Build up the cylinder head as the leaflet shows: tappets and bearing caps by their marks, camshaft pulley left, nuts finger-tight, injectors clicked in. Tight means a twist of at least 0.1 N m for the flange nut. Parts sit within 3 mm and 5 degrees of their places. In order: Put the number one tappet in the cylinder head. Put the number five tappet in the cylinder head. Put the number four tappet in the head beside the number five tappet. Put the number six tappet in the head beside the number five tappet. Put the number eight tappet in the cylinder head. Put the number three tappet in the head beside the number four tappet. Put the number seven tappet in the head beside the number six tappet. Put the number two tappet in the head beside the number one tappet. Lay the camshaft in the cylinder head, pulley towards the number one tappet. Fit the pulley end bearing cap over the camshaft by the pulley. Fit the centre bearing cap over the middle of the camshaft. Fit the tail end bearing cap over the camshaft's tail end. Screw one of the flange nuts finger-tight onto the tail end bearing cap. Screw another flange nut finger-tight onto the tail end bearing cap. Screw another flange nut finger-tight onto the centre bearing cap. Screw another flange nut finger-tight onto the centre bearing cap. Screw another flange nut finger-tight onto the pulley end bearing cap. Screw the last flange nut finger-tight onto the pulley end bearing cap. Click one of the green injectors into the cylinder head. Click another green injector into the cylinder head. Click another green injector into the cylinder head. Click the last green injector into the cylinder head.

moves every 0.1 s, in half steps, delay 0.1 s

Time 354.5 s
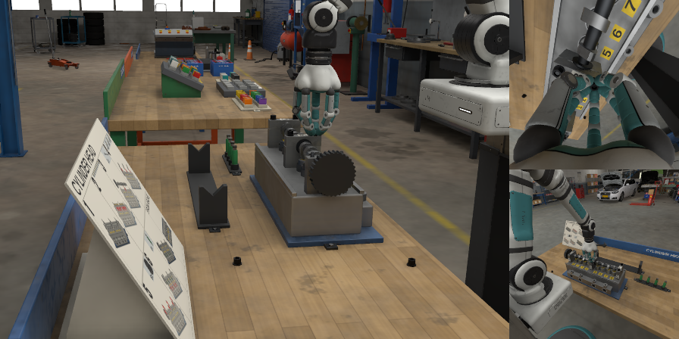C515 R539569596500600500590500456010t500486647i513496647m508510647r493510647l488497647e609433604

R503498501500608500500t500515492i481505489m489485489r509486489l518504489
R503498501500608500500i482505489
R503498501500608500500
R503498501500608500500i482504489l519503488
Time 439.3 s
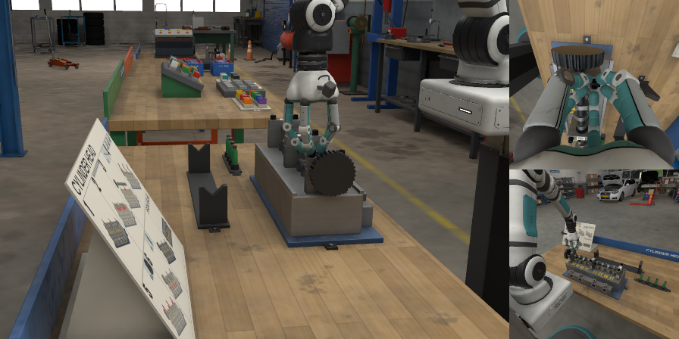C515 R532568544504600493425507566021t500482646i518494647m511515647r489515646l483494647e599440586

R501498502496396506500
R501498504496396506500
R501498504496394508500
R503498501496394508500
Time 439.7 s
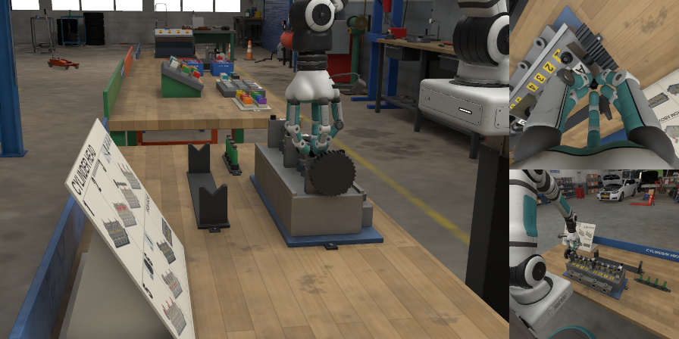C515 R532568544504600493401503484021t500482646i518494647m511515647r489515646l483494647e598440586

R503498501496394508500
R501498502496396506500
R501498504496396506500
R501498504495394508500
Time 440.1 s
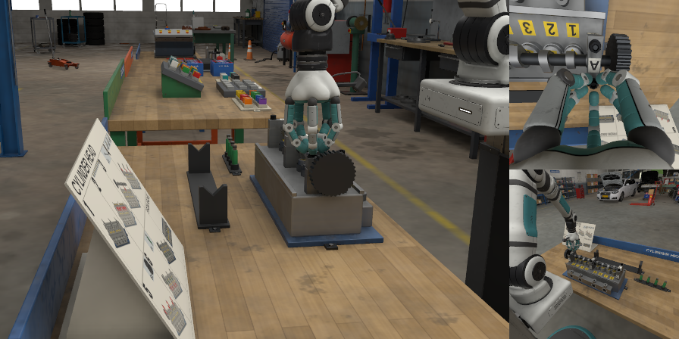C515 R532567543504600493441497419021t500482646i518494647m511515647r489515646l483494647e598440586

R503498501495394508500
R503498501496396508500
R501498502496396508500
R501498504496394508500
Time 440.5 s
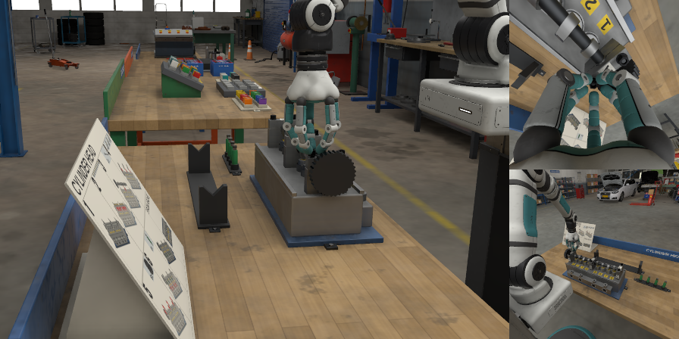C515 R532568543504600493515493401021t500482646i518494647m511515647r489515646l483494647e599440586

R503498503496394508500
R503498501496396508500
R501498502496396508500
R501498502496394508500
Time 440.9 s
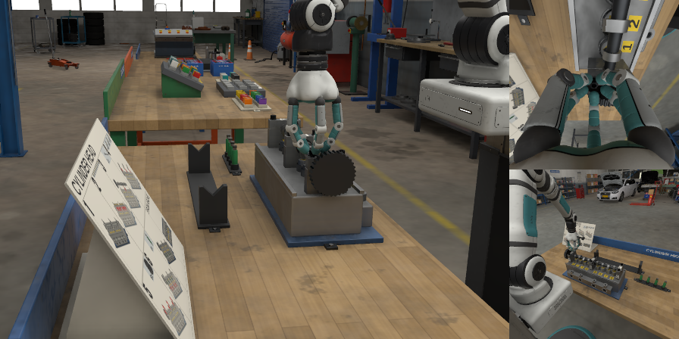C515 R532568543504600493580493441021t500482646i518494647m511515647r489515646l483494647e599440586

R501498504496394508500
R503498503496396508500
R503498503496416506500
R503498501497454503500
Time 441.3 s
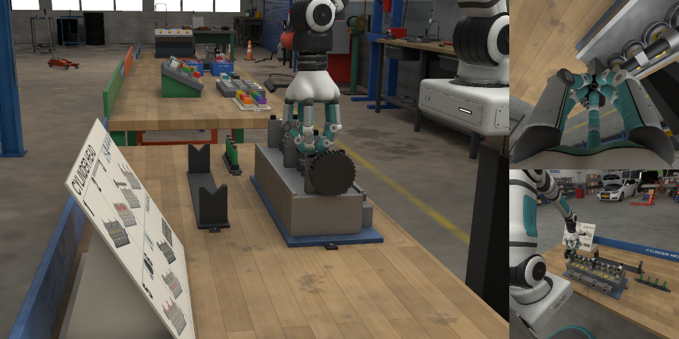C515 R532568544504600494599497513021t500482646i518494647m511515647r489515646l483494647e599440586

R501498502
hold
hold
R501500502500498500500t500503500i497501500m498497500r502498500l503501500
R501504502t500505500i495502500m497496500r503496500l505502500
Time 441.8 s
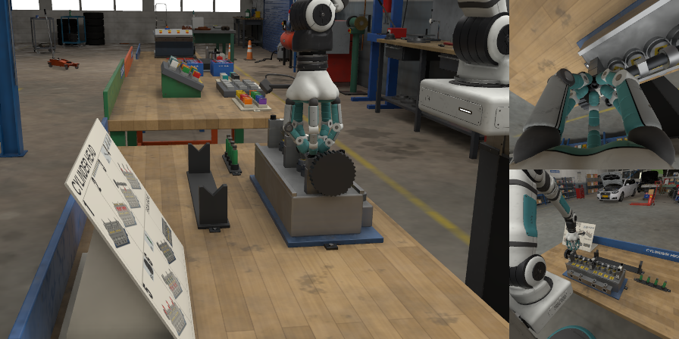C515 R532568543504600493597498525021t500482646i518494647m511515647r489515646l483494647e599440586

Rm496496500l505502500
R503500503500506500500t500505500i495502500m496495500r503496500l505502500
R503498503499522498500t500505500i499500500m496495500r503496500l506502500
R503500503501542497500t500500499m500499499r503496500l501500499
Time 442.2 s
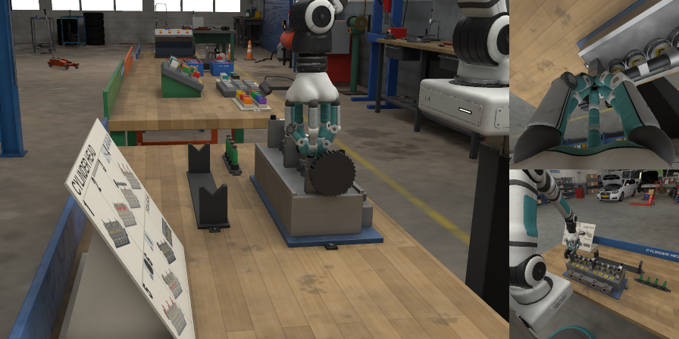C515 R532568543504600493597498525012t500486647i514496647m508512647r492511647l487496647e598440586

R503500501502568495500t500504497i493502496m496495496r503496497l506502496
R503500501504592494500t500509494i486505492m492489491r507490492l513504491
R501500504504602492500t500515492i481507488m488485488r509486488l518506488
R501498504504604492500i481506488m488485488r509485489l519505488
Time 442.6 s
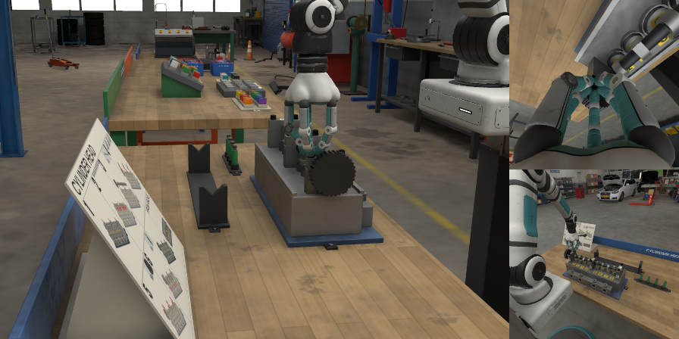C515 R532569543504600493597495477010t500486647i513496647m508510647r493510647l488496647e598440586

R501498504504604492500
R503496501504602494500l519503489
R503496501504602494500
R503498501504604492500m490485489
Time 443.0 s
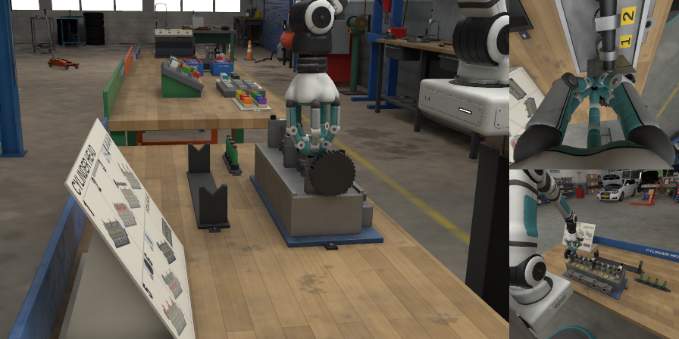C515 R532569543504600493554493416009t500487647i512497646m507510646r494510646l489497646e598440586

R503498501502604493500
R503498501502604493500
R503496501504604492500
R503498501504604492500
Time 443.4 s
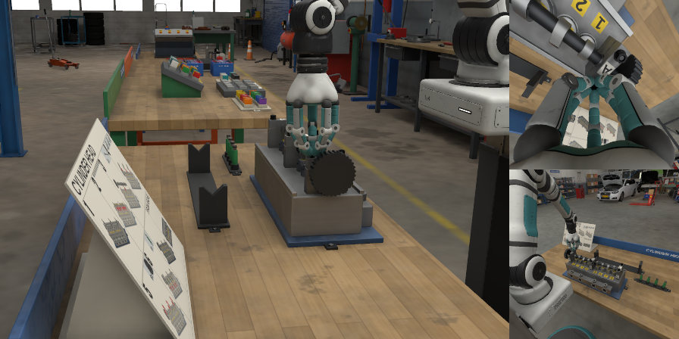C515 R532569544503600493480494402008t500487647i512497646m507510646r494509646l489497646e598440586

R503498501502604493500
R503496501502604493500
R503498501504604492500t500514492i482503489
R503498501504602492500
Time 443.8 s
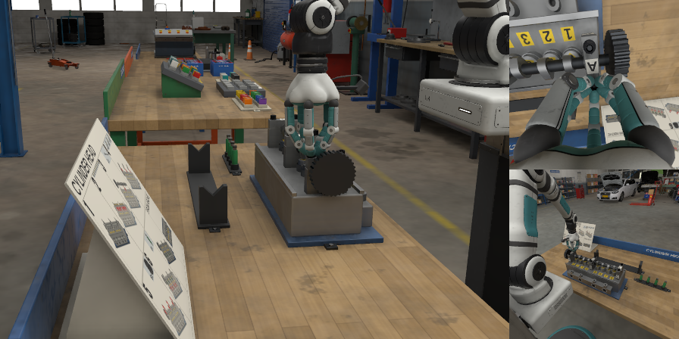C515 R532569544503600493417499444008t500487647i512497647m507510646r493509646l489497646e598440586

R503496501502602493500
R503498501502604493500
R502498499502604493500
R502496499502604493500
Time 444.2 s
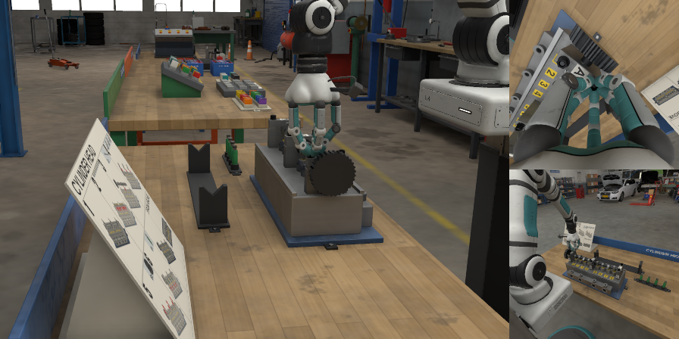C515 R532569544504600493401505517008t500487647i512497647m507510646r494509646l489497646e598440586

R502496499504604492500i481502489m491485490r508486490l519503489
R502498499504604492500
R502498499502604495500
R502498499502604495500
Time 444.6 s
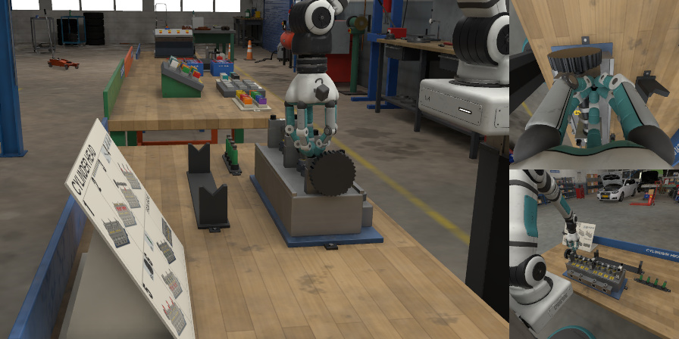C515 R532569544504600494441508581008t500487647i512497647m506510646r493509646l489496647e598440585

R502498499502604493500
R500498500502604493500
R500498500504604492500
R500498500504602492500t500515491m492486490l519503487
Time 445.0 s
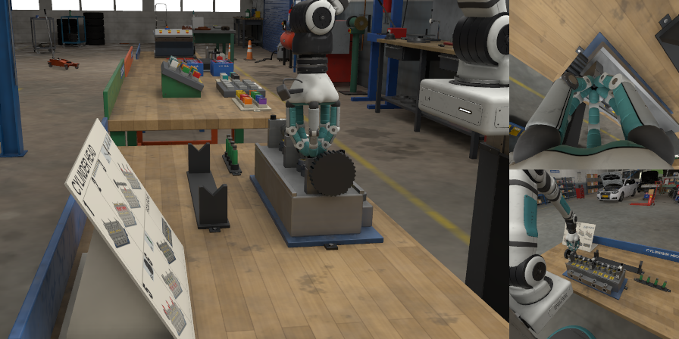C515 R532569544504600493505507600008t500487647i512497647m507510646r493509646l489496647e598440586

R500498500504602494500
R500498500502594495500
R501498502501558497500
hold
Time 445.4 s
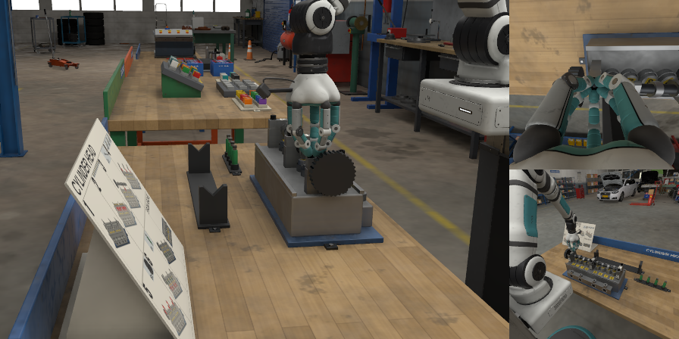C515 R533569544504600494577501564008t500487647i512497647m507510646r493509646l489496646e598440585

hold
Rt500514492i482503489m493487492r507487491l518503489
R501496502500504500500t500507496i491501495m496494496r504494496l509502495
Rt500499500i500500501m500499500r501500500l501500500
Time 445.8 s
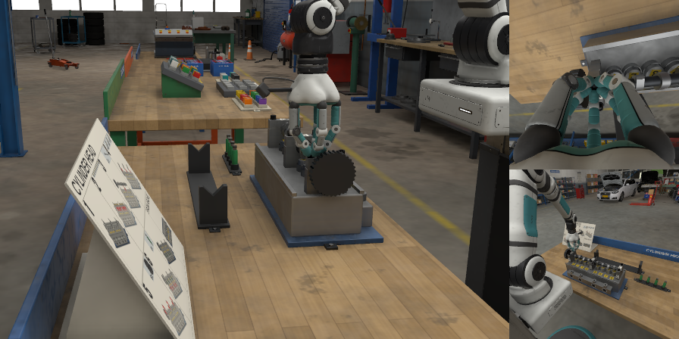C515 R533569544503600494583501556008t500487647i512497647m507510646r493509646l489496647e598440586

R501496502498498501500i501500500m500501500r500501500l499500500
R501496502498486501500
R501496502499458503500t500500499i500499499m500500499r499500499l500499499
R501494502498430505500t500499499i501499499m501501499r499501499l499499499
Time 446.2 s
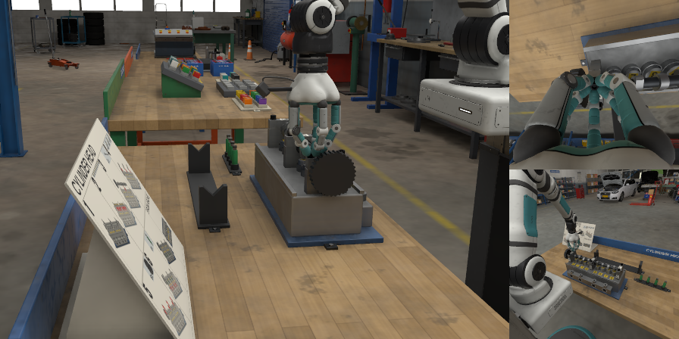C515 R532569544503600493581501559012t500485647i514497647m507511647r492511647l487496647e598440586

R503494501496410506500t500496500i504498499m503503499r498503499l496498499
R503494501496400506500r498503499
R501496502496394508500i503499500m503502499l497499500
R501498504496394508500m501501500r499501501
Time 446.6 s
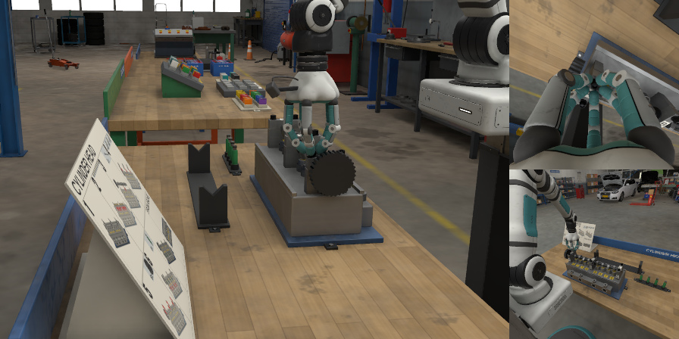C515 R532568543504600493523506597019t500482647i517495646m510514646r490513645l484494646e598440586

R503498503496396506500
R503498503496396506500m500500501r500501501
R501498502496394508500
R501498502496394508500i500499500
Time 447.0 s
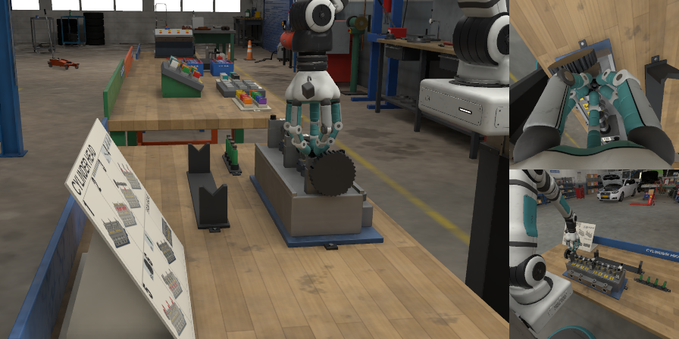C515 R532568543504600493456508589021t500481647i518495646m511515646r490514646l483494646e598440586

R503498501495394508500
R503498503496396506500
R501498504496396508500
R501498502496394508500
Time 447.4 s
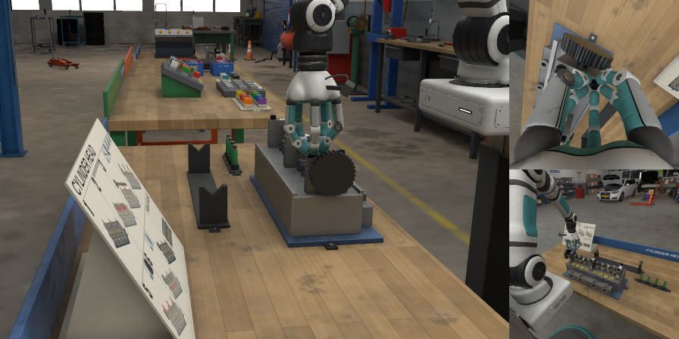C515 R532568543504600493403505523021t500481647i518494646m511515647r490515646l483494646e598440586

R503498501496394508500
R501498502496396508500
R501498504496396506500
R501498504496394506500
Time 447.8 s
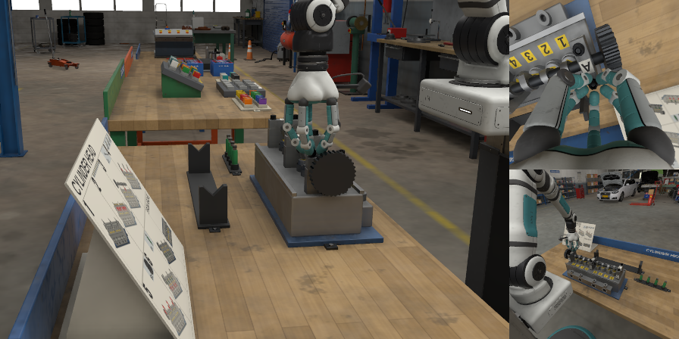C515 R532568543503600493415499448021t500481647i518494646m511515647r490515646l483494646e599440586

R503498501496394508500
R503498501496396508500
R503498503496396508500
R501498504496394508500
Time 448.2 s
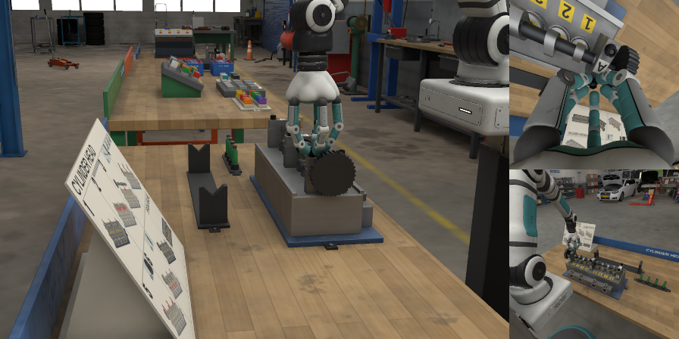C515 R532568543504600493476494403021t500481647i518494646m511515647r490515646l483494646e598440586

R501498502496394508500
R501498502496396508500
R501498502496396508500
R503498503496394506500
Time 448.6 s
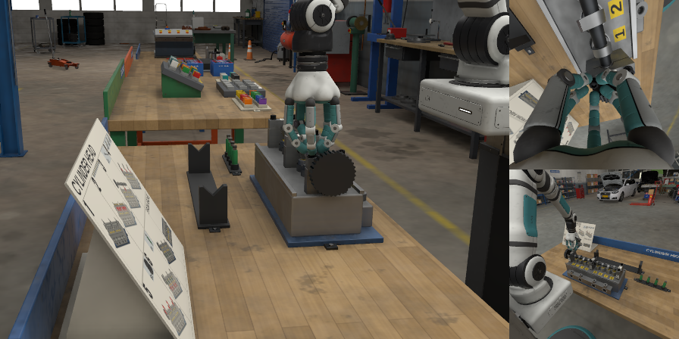C515 R532568543503600494552493415021t500481647i518494646m511515647r490515646l483494646e598440586

R503498503496394506500
R501498502495396508500
R501498502495396508500
R503498503496394508500
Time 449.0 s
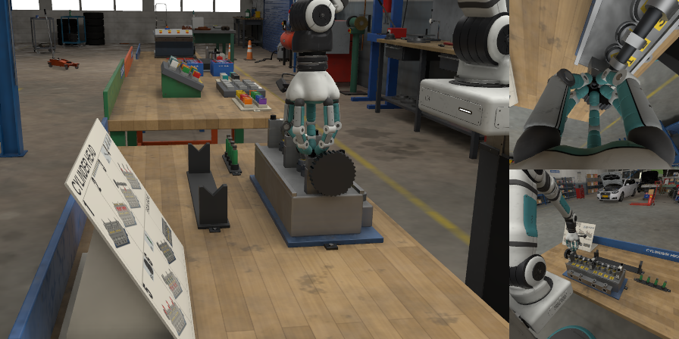C515 R532568543504600493597495476021t500481647i518494646m511515647r490515646l483494646e598440586

R501498504498414505500
R501498502497456503500
hold
hold
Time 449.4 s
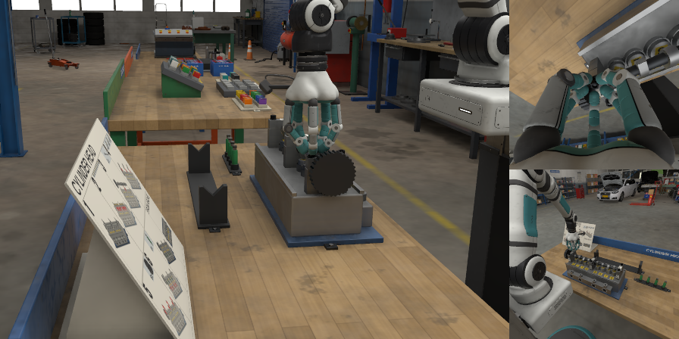C515 R532568543504600493597498525021t500481647i518494646m511515647r490515646l483494646e598440586

R503500503500498500500t500502500i499500500m499499500r500499500
R503504501500496500500t500506500i496501500m497496500r502496500l503501501
R501504502
R501500502500506500500t500506500i496502500m497496500r503496500l504502500
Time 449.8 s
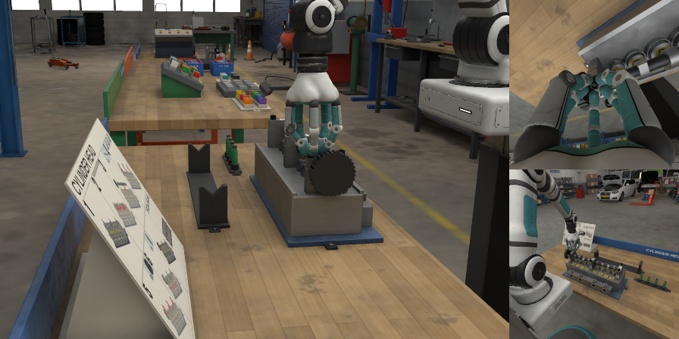C515 R533568543504600493596498526018t500483647i517494646m510514647r490514647l484494646e598440586

R501498504502524499500t500501500i496502500m497495500r503496500l506502500
R503498503501542497500t500500499i496502500m500499499r501499500l506502500
R503500501502568495500i497501500r500500499l501500499
R501500502504592494500t500508497i493502496m494493495r505494496l507503495
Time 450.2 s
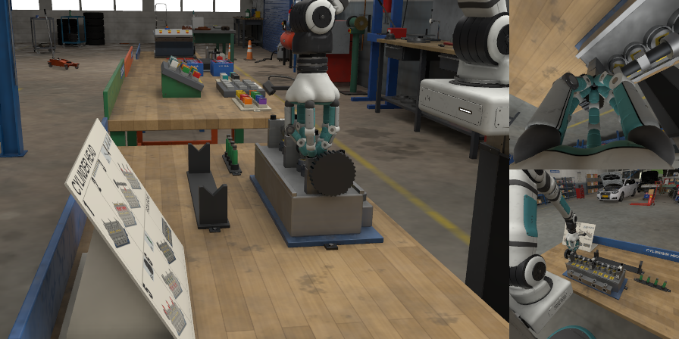C515 R532569543504600493600496504012t500486647i513495648m509511648r492511647l488496648e598440586

R501500502504604494500t500513494i487505491m489487491r509488491l513504490
R503498501502606493500t500515492i482508487m486483488r511484488l518505488
R503498501502606493500
R503498501504606492500r510486489
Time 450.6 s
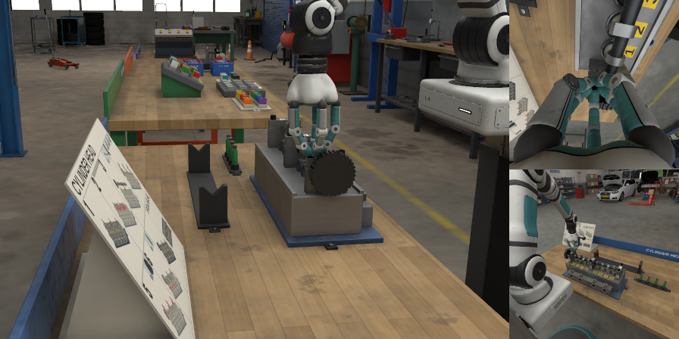C515 R532569544504600493575493434009t500488647i512495646m508511647r493509646l489496646e598440586

R503496501504604492500
R503496501504604492500m489483487
R503498501504606492500
R503498501504606492500
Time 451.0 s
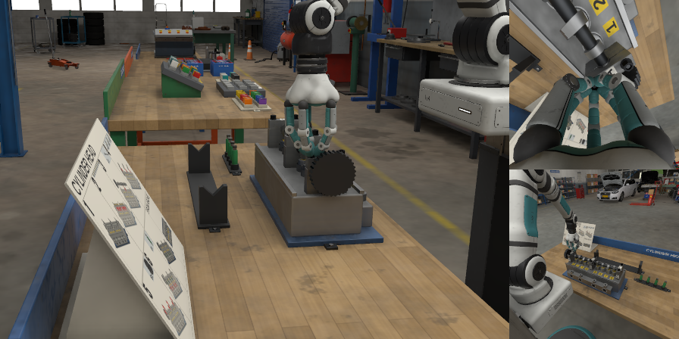C515 R532569544504600493506493400008t500488647i512495646m507511647r493509646l489496646e598440586

R503496501504606492500
R503496501504606492500
R503498501502606493500i483509488r511487490l516505490
R503498501502604493500
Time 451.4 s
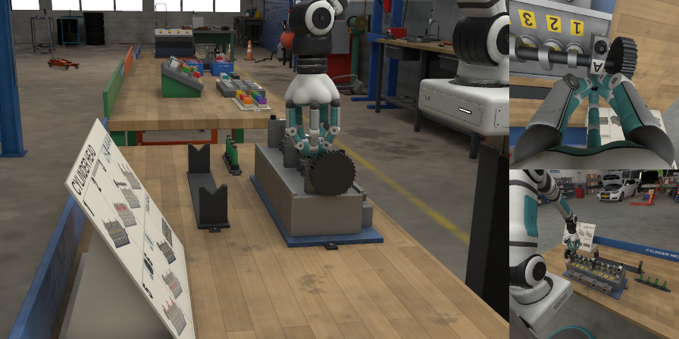C515 R532569544504600494434498425008t500488647i512495646m507511647r493509646l489496646e598440585

R502496499504604492500
R502496499504606492500
R502498499504606492500m490482487
R502498499502606493500
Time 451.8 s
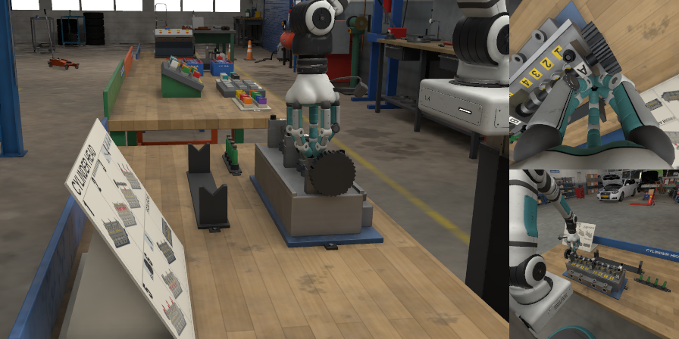C515 R532569544504600493400503493008t500488647i512495646m507511647r493509646l489496646e598440585

R502496499502606493500
R502496499504606492500
R502498499504604492500
R500498500504604492500
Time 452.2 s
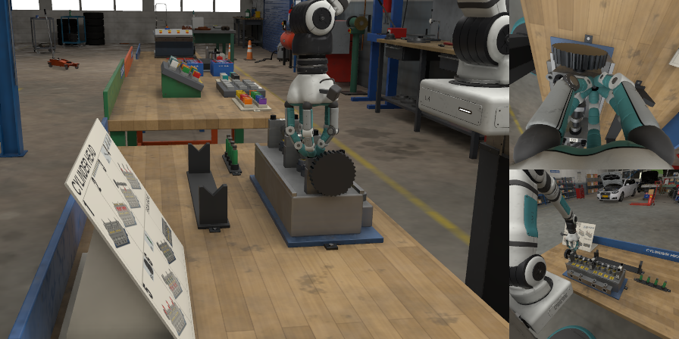C515 R532569544504600494425507566008t500489647i512495646m508511647r493509646l489496646e598440585

R500496500502606493500i483510487r511488490
R501498502502606495500
R501498502504606494500
R501498502504606492500
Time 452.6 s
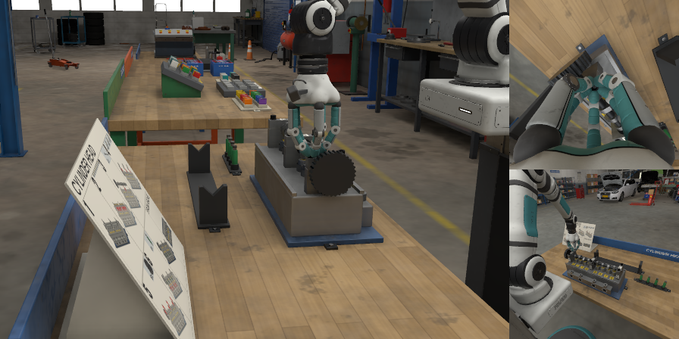C515 R532569544503600493493507600008t500488647i512495646m508511647r493509646l489496646e598440586

R501498502502606493500
R503498501502606493500
R503498501504604492500
R501498502502578495500
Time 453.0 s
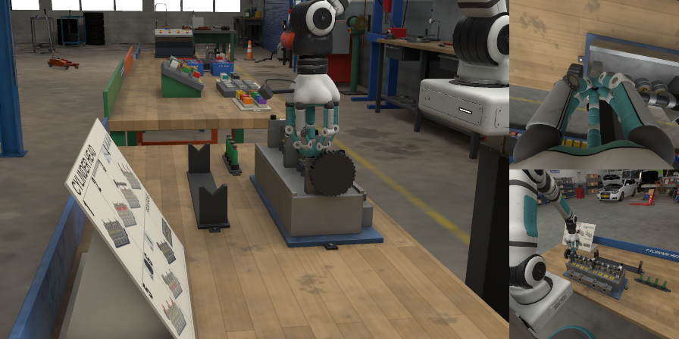C515 R532569543503600493558504581008t500489647i512495646m508511647r493509646l489496646e598440585

R503498501501536497500
hold
hold
R503498501498502501500t500509495i488507492m492487492r508491494l511503494
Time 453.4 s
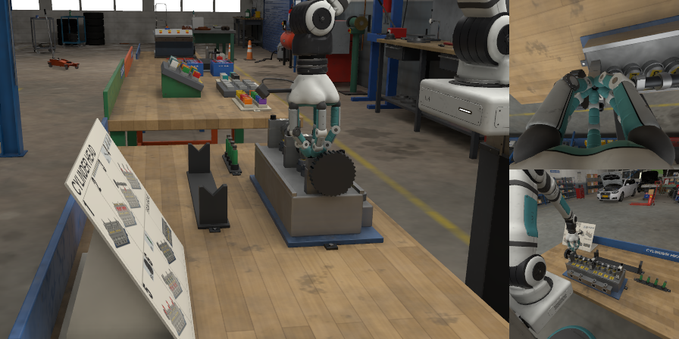C515 R532569543504600494583501556009t500489647i512495646m508511647r493509646l489496646e598440585

R501496502498504501500t500503499i496502498m498496498r502497499l503501499
R501496504500498500500t500499500i501500500m500501500r499500500l499500500
R503496501500486500500
R503496501499458503500t500499499m500500499r500501499l500500499
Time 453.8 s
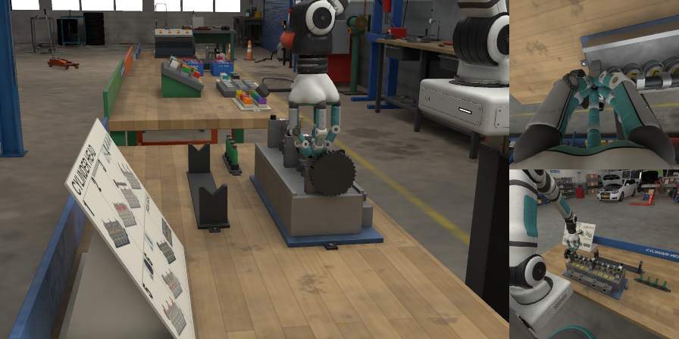C515 R532569543504600493582501557012t500487647i513495647m509512647r492510647l488496647e598440585

R501494504496430506500i500500499m500500499r500501499l499500499
R501494504496410506500t500497499i503499499m502502499r498503499l497499499
R501494502496400508500t500495499i504498499m503503499r498504499l496499499
R501496502496396508500t500496500i503499500m502503500r498503500l496499500
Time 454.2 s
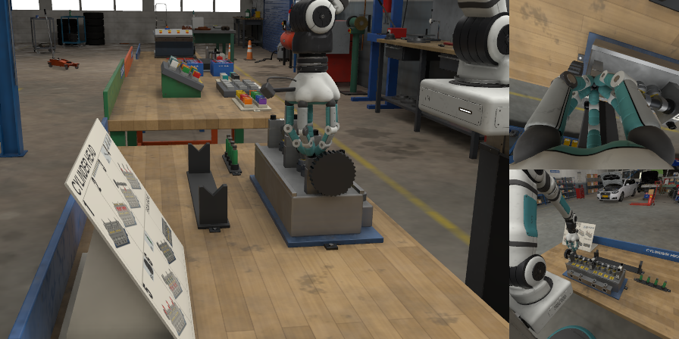C515 R532568543504600493541505591015t500485646i515494646m510513646r491512646l486496646e598440586

R503498503496396508500r499501501
R503498503496396506500i500501501m500500501r500500501
R501498502496396506500r500500501l499500501
R501498502496396508500m500499500
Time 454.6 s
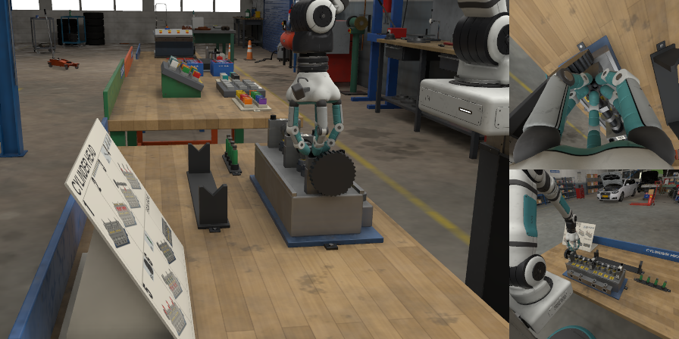C515 R533568543504600493465508594021t500482646i517494646m511515647r489514646l483495646e598440586

R501498504496396508500
R503498503496396508500
R501498502496396506500
R501498502496396506500
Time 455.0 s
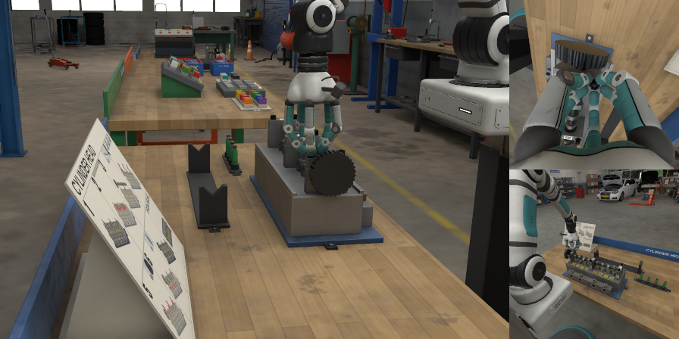C515 R533568543503600494410506543021t500481647i517494646m511514647r489515647l482495647e598440586

R501498502496396508500
R503498503496396508500
R503498501496396508500i501500500
R501498502496396506500
